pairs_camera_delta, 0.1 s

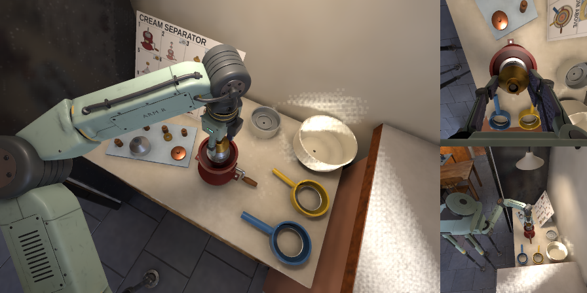R -2 -13 550, -4 44 90, 58 -72 38, 56. Base. Camera 690, 4 -44 -90

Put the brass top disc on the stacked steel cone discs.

position x=-1 y=+9 z=+17 rotation rx=+0.0 ry=+0.1 rz=+0.0 grip=-5 | base forward=+0 left=+0 turn_left=+0.0
